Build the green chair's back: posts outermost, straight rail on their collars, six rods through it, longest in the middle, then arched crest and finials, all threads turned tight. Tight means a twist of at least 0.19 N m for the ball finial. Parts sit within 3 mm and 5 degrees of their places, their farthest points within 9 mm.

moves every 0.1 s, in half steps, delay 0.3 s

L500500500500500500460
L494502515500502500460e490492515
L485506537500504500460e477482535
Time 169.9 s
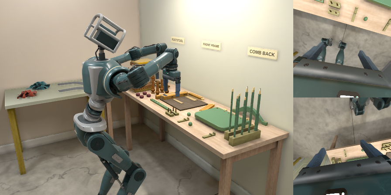C519 R531616600501600500452500588110e488575539 L522618685500600500548500412110e475581741

L473510563500506500460e464492558
L463512585500510500462e456510574
L458516598500512500500e444518583
L458516603500512500500
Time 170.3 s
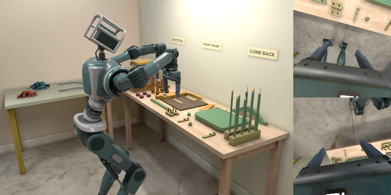C519 R531616600500600500452500588110e488576539 L520619691500600500546500411084e473579744

L458516603499512502500
L457514602499512502500
L456514603500512500500
L456516603502512501500
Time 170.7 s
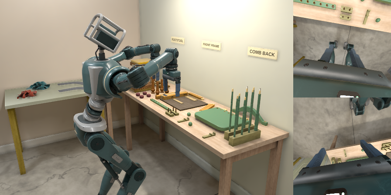C519 R531616600501600500452500588110e488576539 L510623714500600500537500407050e458584765

L458516603502510501500e420518548
L458516603500510500500e419516540
L458516603500512500500e417516535
L458516603502512501500e421516528
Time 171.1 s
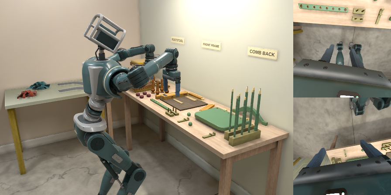C519 R531616600501600500452500588110e488576539 L502626733500600500530500405050e445588775

L458516603502512501500e425514521
L458516603500512500500e428512516
L458516603500512500500
L458514603500512500500
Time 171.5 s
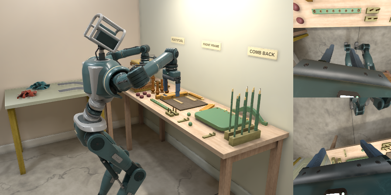C519 R531616600501600500452500588110e488576539 L492630758500600500521500402050e424592784

L457516604502512501500
L457516604502512501500
L457516602500512500500
L458516603501512498500
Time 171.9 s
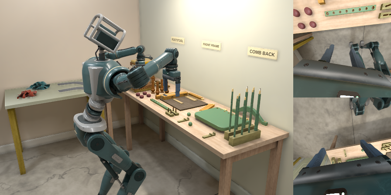C519 R531616600501600500452500588110e488576539 L484633778500600499513499401050e413594786

L458516603503512499500e473502499
L458516603502512501500e480498498
L458514603502512501500e489498499
L459516601502512501500
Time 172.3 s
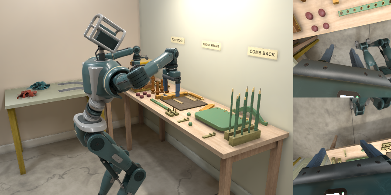C519 R531616600501600500452500588110e488576539 L474636800500600499504499400050e403597786

L466514584501510498500
L476510562501506498500
L485504535502504501500
L494502515
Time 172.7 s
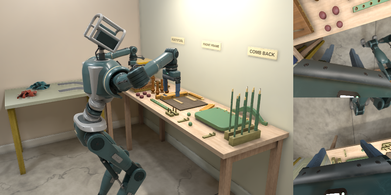C519 R531616600501600500452500588110e488576539 L465640821500600499496499400050e401597786

hold
hold
hold
B501500497
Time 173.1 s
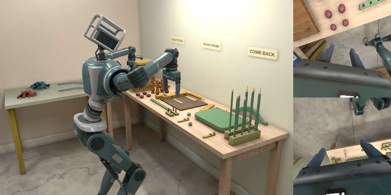C519 R531616600501600500452500588110e488576539 L463641828500600500493500400050e402597786

B505499490
B510498481
B515496471
L503500499 B519495461
B523494452
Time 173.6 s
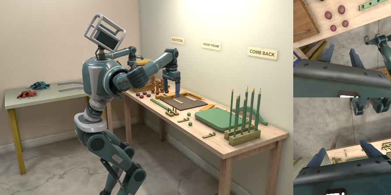C519 R530615599501600500453500588110e488576538 L465641828500600500492500400050e404597786

B527493444
B531492437
B534491431
B536490426
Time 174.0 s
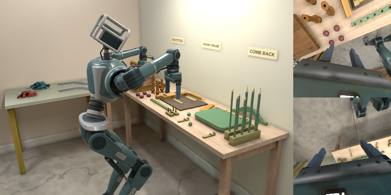C519 R532616589501600500463500593110e483576534 L492641823500600500481500402050e427597789

B537489423
B538489420
B540488418
B540488418
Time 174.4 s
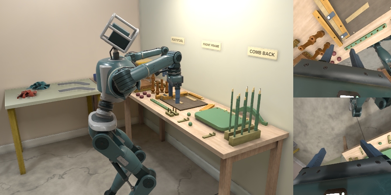C519 R531616571501600500483500598110e472576527 L540641809500600500462500408050e469597788

B539489419
B538489422
B536490425
B534491430
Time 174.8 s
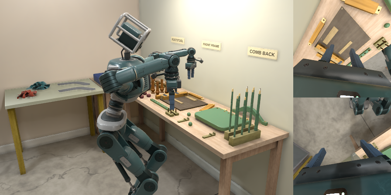C519 R525616547501600500510500600110e454576520 L597641774499600500438500421050e529597771

B531491435
B528492442
B524494450
B520495458
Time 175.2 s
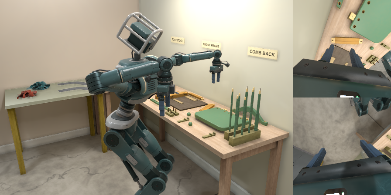C519 R517616532501600500529500596110e444576519 L632641740499600500424500435050e559597754

B516496467
B512497477
B507499487
hold
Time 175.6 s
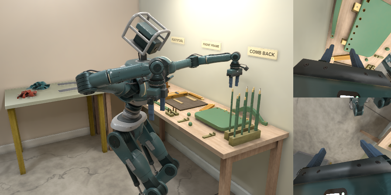C519 R507616521501600500545500589110e432576520 L655641707500600500414500448050e588597731

hold
hold
hold
hold
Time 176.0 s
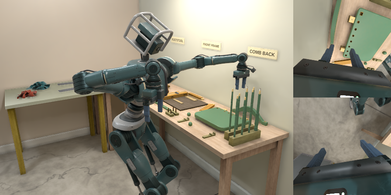C519 R505616518501600500548500588110e431576520 L659641700500600501413500451050e591597728

L505500496506502489500
L507500490510502481500
L508500489512502477500
L509500491510502481500
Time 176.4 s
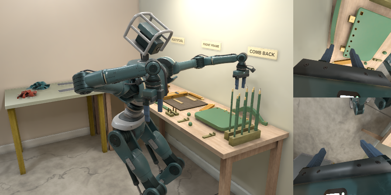C519 R505616518501600500548500588110e431576520 L659641700501600501413501451050e591597728

L506500494505502487500
hold
hold
hold
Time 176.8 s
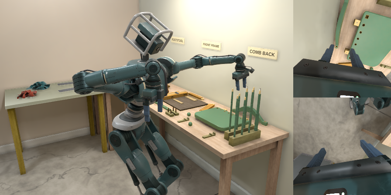C519 R505616518501600500548500588110e431576520 L661640697516598509413518454050e589597730

L508516498501500503494
L516534495500500504500
L528554490498500504500
L536566488497500505500
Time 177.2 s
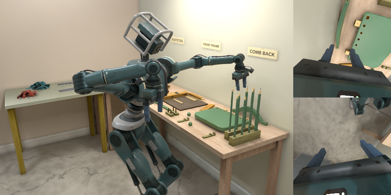C519 R505616518501600500548500588110e431576520 L661641697517598509413519454050e589597731

L539576487497502505500
L539578487497502505500
L535576489498500504500
L529572493498500504500
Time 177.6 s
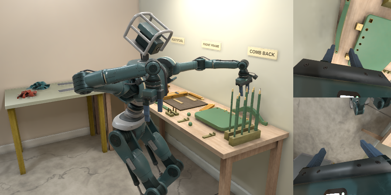C519 R505616518501600500548500588110e431576520 L668653695513599507413515454044e593600725

L518558496
L509540500
L504520502
hold
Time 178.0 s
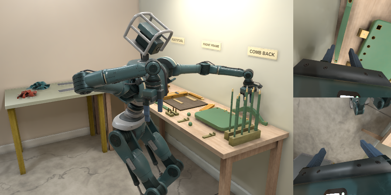C519 R505616518501600500548500588110e431576520 L674669693509599506412511454044e598606715

hold
hold
L501518503e498498499
L501536507
L501542507499500497500
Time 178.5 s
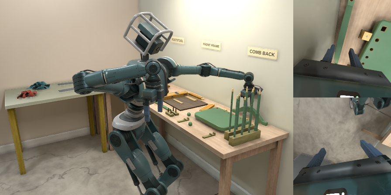C519 R505616518501600500548500588110e431576520 L675673693510599506412511454044e599608713

L501536507
L500524504
L500512500
hold
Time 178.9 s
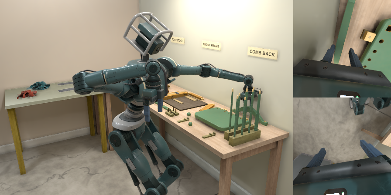C519 R505616518501600500548500588110e431576520 L675680695511599506412512454044e599611712

hold
hold
L500498500500500500460
L500498500500500500460
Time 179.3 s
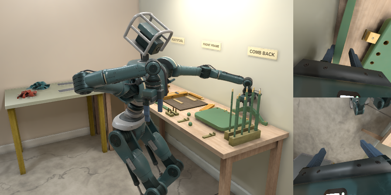C519 R505616518501600500548500588110e431576520 L675682695511599505412512454044e599611712

L500500500500500500460
hold
hold
hold
hold
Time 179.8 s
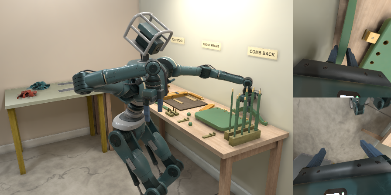C519 R505616518501600500548500588110e431576520 L675682695511599505412512454023e599611712

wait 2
R501500498500502500500
R500502496501508498500
R499502493504514497500
R499502490504518497500e495514497
R499504490505524496500e495518497
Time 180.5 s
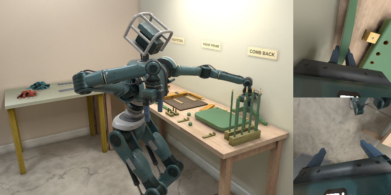C519 R505616518501600500549500587110e431576521 L675682695511599505412512454020e599611712

R499506488505528496500e495520497
R500508484506532497500e495520497
R501508482509538496500e493526496
R502510480511542497500e496524495
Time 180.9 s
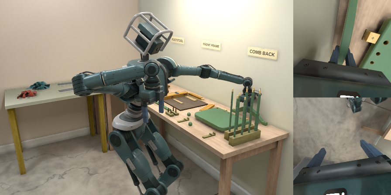C519 R505616516503600502559496580110e430578520 L675682695511599505412512454020e599611712

R502512480511544497500e498528495
R504514480513548498500e499532493
R507516479513550498500e502532492
R509518480513550500500e505530491
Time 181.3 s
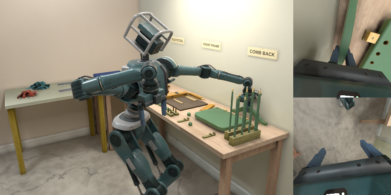C519 R505618512508599508581489558110e429584519 L675682695511599505412512454020e599611712

R511518479515552501500e508532489
R514520478516554504500e514528487
R518520480516556504500e514524487
R519520481517556507500e517524484
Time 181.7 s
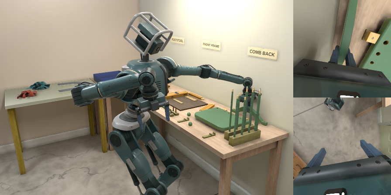C519 R506621508512598513595484528110e429589518 L675682695511599505412512454020e599611712

R522516480516556509500e520520484
R524516481514556512500e525514484
R524516481511556513500e525510484
R523512478510554515500
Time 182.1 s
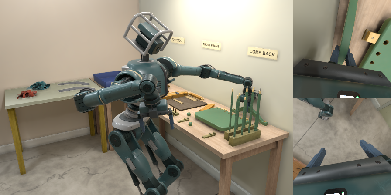C519 R510625504516597519598487486110e432595515 L675682695511599505412512454020e599611712

R523510478509554516500
R521506477508556515500e527500487
R518504475505556516500e527498487
R516500475502554517500e524484490 Le500498500
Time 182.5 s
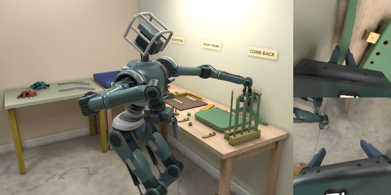C519 R515628500516596522585498447110e438598512 L675682695511599505412512454020e599611712

R514498474499552518500e523476492 Le502500501
R511490467497562519500e523472494
R507488461496570520500e522466496
R503484456496570520500e521466495
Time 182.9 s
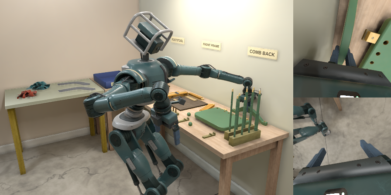C519 R519630495513597521559510420110e444597509 L675682695511599505412512454020e599611712

R497482460493564517500e514468499
R493484467492552514500e509472500
R491484470492544511500e506478501
R492484473493540510500e505474503
